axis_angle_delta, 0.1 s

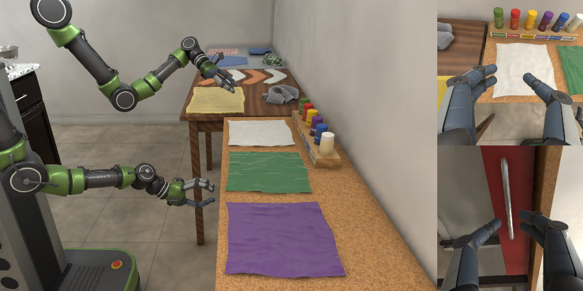R 596 9 734, 100 0 1, -1 1 100, 30, tips 0 -24 146, 12 23 147, -12 23 147. L 669 391 991, 77 -5 -64, -6 -100 0, 44, tips 0 31 146, 12 -30 147, -12 -30 147. Base. Camera 678 -885 1369, -5 89 -45, 100 4 -2

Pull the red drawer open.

right position: 2.3 0.1 -0.2; rotation: -0.41 0.91 0.09 0.2; gripper: 3.0; thumb: 0.0 -0.1 0.0; index: 0.0 0.0 0.0; middle: 0.0 0.0 0.0
left position: 0.0 0.0 0.0; gripper: 4.3; index: 0.0 0.0 0.0; middle: 0.0 0.0 0.0
base: 0.0 0.0 0.0
